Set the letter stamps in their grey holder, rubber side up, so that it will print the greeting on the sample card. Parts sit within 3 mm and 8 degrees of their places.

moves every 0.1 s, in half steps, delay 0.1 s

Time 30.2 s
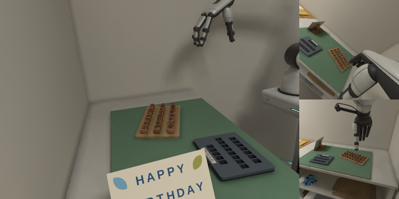C519 R574527507501600500405501470136t521485675i530648677m506649678r482650673l460647646e706470514

hold
Ri499500500m500498500
Ri497500500m500473498r500485502l500497502
Ri494500500m501437479r501441491l502469509
Ri493500499m502422446r502416458l509424494
Rm503443439r503428424l511413455
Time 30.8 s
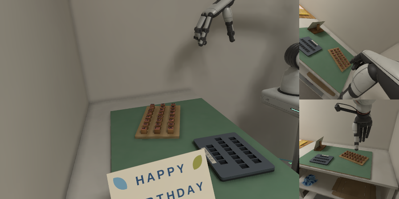C519 R574527507501600500405501470119t521485675i525648677m506602667r483610671l461628653e706470514

Rm502476455r501466433l506444432
R500500500m501495482r501493464l502483451
Rm500498491r501500491l501500480
Rm500500494r501500497l501502494
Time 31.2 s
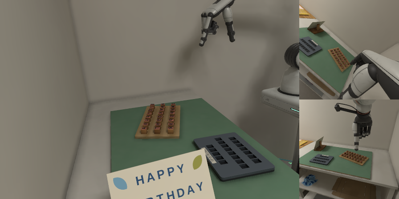C519 R574527507501600500405501470097t521484675i522643678m509562612r485557597l469554592e706470514

B501503500
Rl500501496 B505509500
B509519500
B514528500
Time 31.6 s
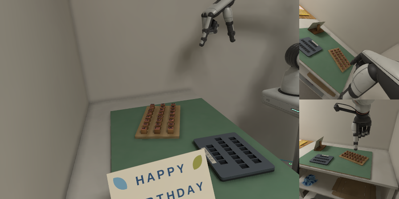C519 R573527504501600499405500470097t521484675i522643678m509562606r486557594l470555585e706470512

B518537500
B522544500
B525551500
B527554500
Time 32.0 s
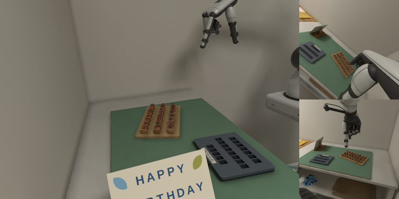C519 R570527485501600499405500470097t521484675i522643678m509562606r486557594l469555585e703470495

B528557500
B530561500
B530561500
B529560500
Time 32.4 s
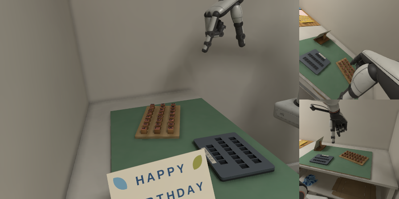C519 R566527457501600500405501470097t521484675i522643678m509562606r486557594l469555585e699470468

B528557500
B527554500
B524548500
B521542500
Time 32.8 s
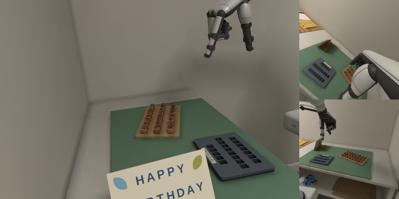C519 R562527430501600500405501470097t521484675i522643678m509562606r486557594l469555585e695470440

B516533501
B512526500
B508517500
hold
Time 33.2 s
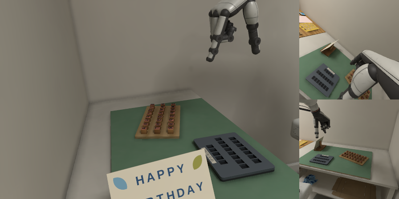C519 R560527416501600500405501470097t521484675i522643678m509562606r486557594l469555585e692470423

hold
hold
hold
hold
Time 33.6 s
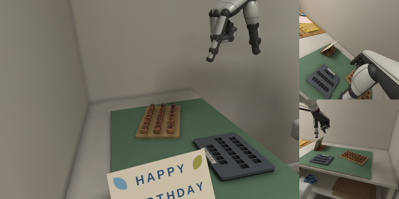C519 R560527414501600500405501470097t521484675i522643678m509562606r486557594l469555585e692470422

R500502500
R500514500e500516500
R500532500e500534500
R500546500e500544500
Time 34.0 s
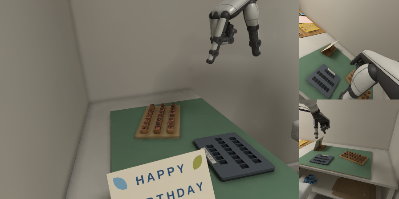C519 R560529414501600500405501470097t521484675i522643678m509562606r486557594l469555585e692471422

R499552502e500544500
R501550503e500542500
R501542503e500542500
R500538500e500542500
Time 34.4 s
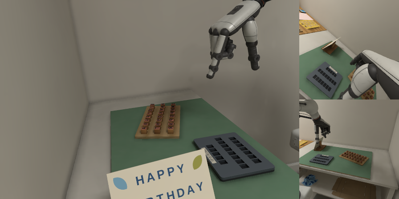C519 R560539414501600500405501470097t521484675i522643678m509562606r486557594l469555585e692480421

R500534500e500542500
R500518500e500532500
hold
hold
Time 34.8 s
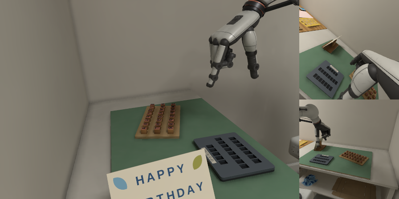C519 R560546414501600500405500470097t521484675i522643678m509562606r486557594l469555585e692489421

hold
hold
R498502499i499501500
R493502492502504501500t500506501i499496500
R486500481504508500500t500511501i500490500
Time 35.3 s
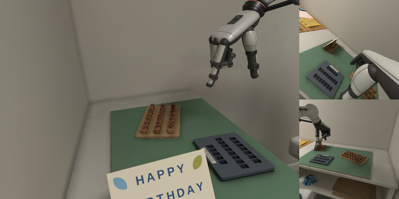C519 R560546414501600500405501470097t521484675i522643678m509562606r486557594l469555585e692489422

R468500459509514500500t500513501i500488500
R448500437514522503500t500513501i500489500
R438500422516526504500t500513500i500488500
R433500415518526505500t500512500i500488500
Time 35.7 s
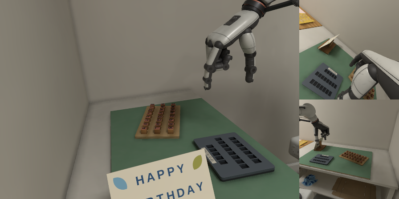C519 R554546408501600505402502479079t522496677i521632678m509562606r486557594l469555585e686487426

R429510410518528505500t500510500i500489500
R428524412519530503500t500511500i500489500
R432542416518528501500t500510500i500488500
R435560420518526501500t500510500i500488500
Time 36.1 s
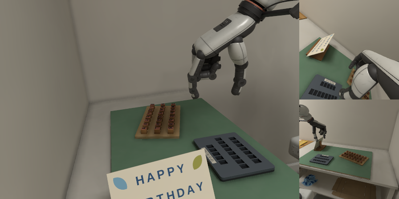C519 R538548389502598520400501503055t522512677i521616678m509562606r486557594l469555585e664484423

R453556444512518502500t500510500i500488500
R475538470506510501500t500510500i500495500
R492514493t500510500i500494500
R500504500t500499500i500498500
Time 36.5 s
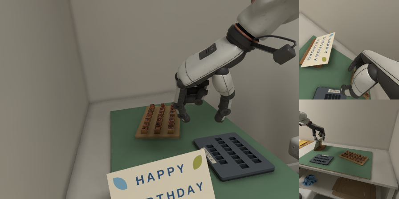C519 R527558377506596529402501517038t522523677i522603678m509562606r486557594l470555585e645487412

Rt500507499i501487498m500500498r500501498l501501498
Rt500502500i500498500m500500499r500501500l501500500
Rt500505500i499500500m500500501
Rt500504500i500499500m500500501r500500501
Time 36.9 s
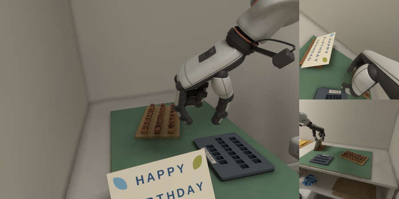C519 R527559376506596529402500518027t522530676i522595678m509562605r486557593l470556584e644488411

Rt500502500i499502500
hold
hold
R503496504
hold
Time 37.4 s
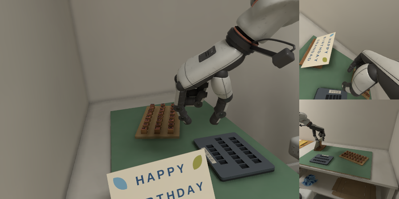C519 R527559376506596529402500518025t522534677i522598678m509562605r486557594l470555585e645488411

hold
hold
R500498512
R497498526
R490498554497500501500
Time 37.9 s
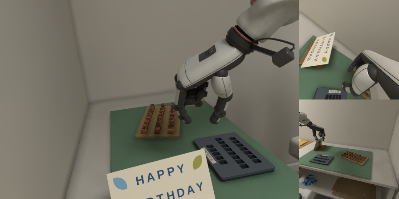C519 R527559377506596529402500518025t522534677i522599678m509562605r486557594l470555585e645487412

R484498583495500502500
R480498601492500502500
R480496606492500502500
R479496607492500502500
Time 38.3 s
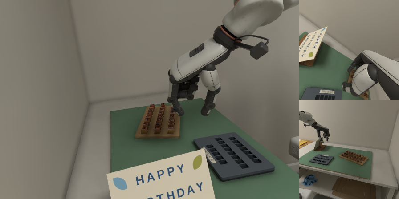C519 R524559392505597526402501518025t522534677i521599678m509562605r486557594l470555585e648486417

R479498607494500503500
R480498606494500503500
R481498608494498503500
R479496607495500502500
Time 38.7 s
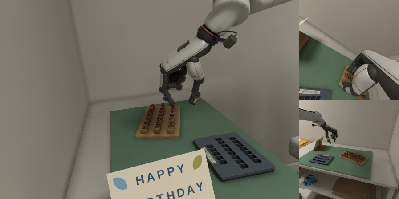C519 R519559415504598520401501517025t522534677i521599678m509562605r486557594l470555585e651485421

R479496607495500502500
R479498607494500503500
R480500606495500504500
R481498608495500504500
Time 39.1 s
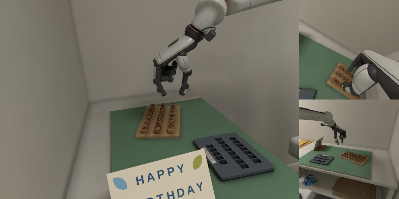C519 R515559437504599514401502516025t522534677i521599678m509562605r486557594l470555585e649486424

R481498608495500502500
R480498606495500502500
R478498605494500503500
R479498603494500503500
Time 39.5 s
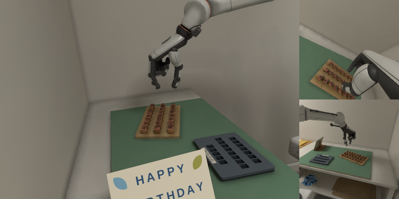C519 R510559461503600509401501515025t522534677i521599678m509562605r486557594l470555585e642487429

R481498604495500502500
R480500606496500503500
R482500602495500504500
R484502594494500503500
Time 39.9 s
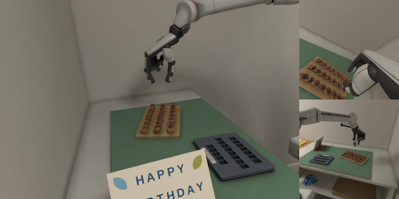C519 R506559480502600504401502515025t522534677i521599678m509562605r486557594l470555585e632492438

R486502579
R490504551499502502500
R497502521499502502500
R503500504
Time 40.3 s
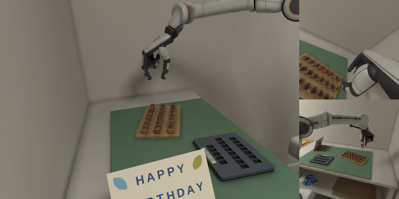C519 R502560500501600500401501515025t522534677i521599678m509562605r486557594l470555585e624498447

hold
hold
hold
hold
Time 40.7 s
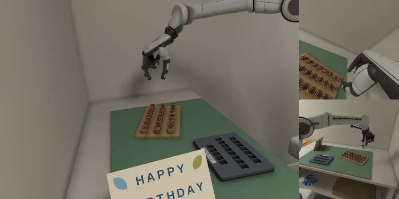C519 R502560501500600500401501515025t522534677i521599678m509562605r486557594l470555585e624498448

R503496495
hold
hold
hold
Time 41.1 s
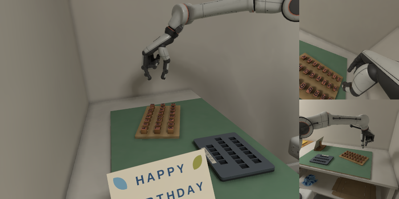C519 R502560500500600500401500515025t522534677i521599678m509562605r486557594l470555585e624497447

R501498489
R502498476
R503500449
R505504425501500503500
R505520404
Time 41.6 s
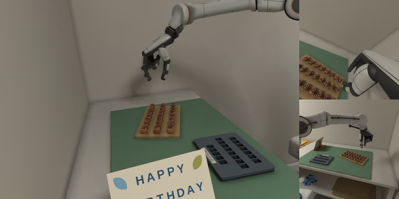C519 R502560495500600500401500515025t522534677i521599678m509562605r486557594l470555585e626496445

R507538396
R505556395499498502500
R504562397501498503500
R504566397
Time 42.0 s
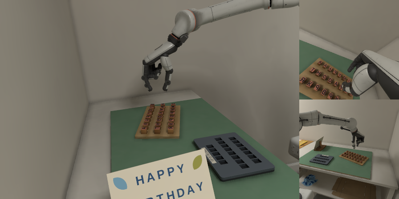C519 R503568474499600500401499515025t522534677i521599678m509562605r486557594l470555585e632491436

R504566397499500502500
R505564409
R505556425499500502500
R503540454
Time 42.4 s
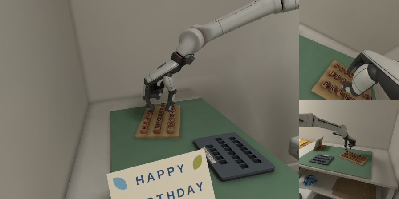C519 R503581454498600501401498515025t522534677i521599678m509562605r486557594l470555585e635490430

R504522477
R503506495
hold
hold
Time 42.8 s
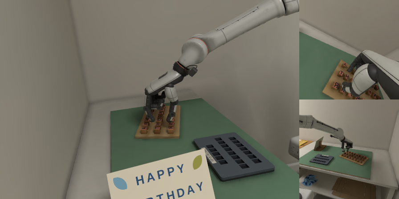C519 R503589446497600501401497515025t522534677i521599678m509562605r486557594l470555585e634490429

hold
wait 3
R501498503
hold
hold
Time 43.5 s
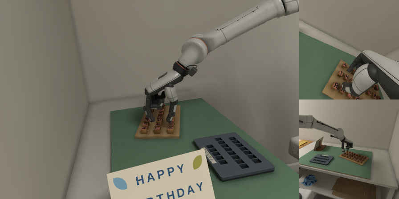C519 R503589446497600501401497515025t522534677i521599678m509562605r486557594l470555585e634490429

hold
R493510508t500505500i500495500
R485520515
R485528515i500495500
R492524510t500504500i500495500
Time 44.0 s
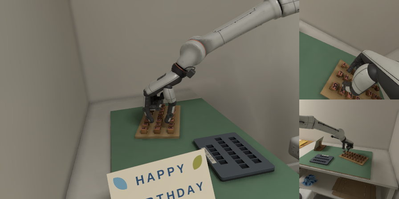C519 R501592448497600500401497515020t522537677i522596678m509562605r486557594l470555585e631491430

R497516505501500503500t500504500i500495500
R501510503t499504500i500495500
R503504499t499504500i500494500
R503502499t499504500i500494500
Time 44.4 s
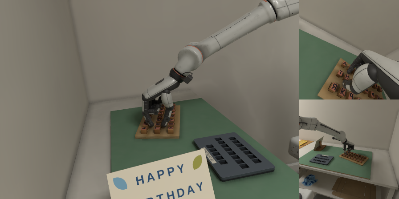C519 R500596449497600501401497515013t522542677i522590678m509562605r486557594l470555585e629492431

Rt500504500i500494500
Rt500504500i500494500
Rt500502499i500496499
R503496499t501509497i502490496m500500497r500500497l500501497
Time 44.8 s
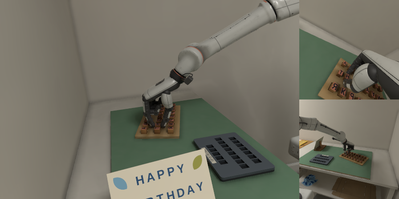C519 R500596449497600501401497515007t521545677i522585679m509562605r486557594l470555585e629492431

R503490499t502516495i503484494m500499495r500500496l501500496
R503478499t502520494i503483494m500500495r500500496l501501496
R509460491501498498500m500500495r500500496l501501496
R521448479502496497500m500500496r500500496l501501496
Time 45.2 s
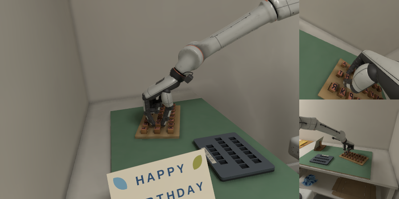C519 R500594449496600501401496515005t521546676i523583678m509562601r486557590l470556581e630492430

R543454455505490496500t502518495m500500496r500501496
R562470434507486495500m500500496r500501496l500501497
R573488422508484493500m500500496r500501496l500501497
R578496417509484491500m500500496r499501496l500501497
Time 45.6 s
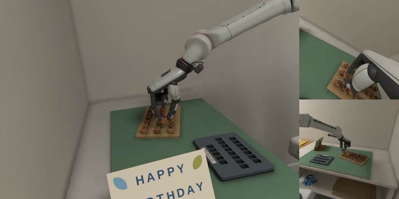C519 R508586440499600504400498508004t521547676i523583678m509562596r486557585l470557577e639488427

R580500414510484490500m500500496r499501497l500501497
R579500416509484489500m500501496r499501497
R579500416509482489500
R578502417509482491500m500501498r500502499l500501499
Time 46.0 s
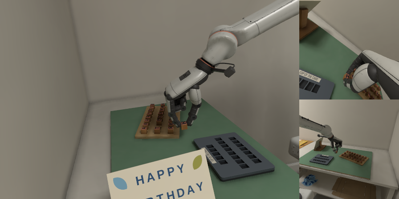C519 R525585423503599512400504497005t521547676i523583678m509563591r486558581l469559573e653485423

R572506423509484491500
R562510434507486492500
R544512454504490493500r500502499
R522510478
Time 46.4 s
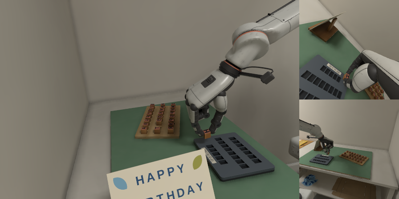C519 R540586407505598520401509485005t521547676i523583678m509564590r486560580l469560573e663484423

R507508492
hold
hold
hold
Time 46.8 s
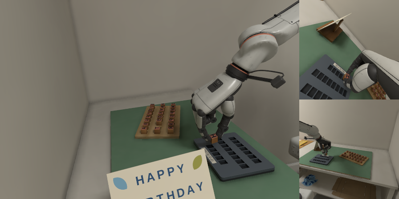C519 R543588404507598521402510484005t521547676i523583678m509564590r486561579l469560572e664484424

hold
R500498504
R498498508
R495498513499502502500
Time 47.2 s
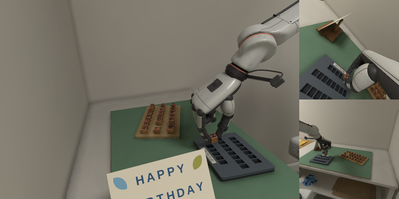C519 R542588404507598521402511483005t521547676i523583678m509564590r486561579l469560572e664484424

R493500517498504503500
R497500514
R498502508
hold
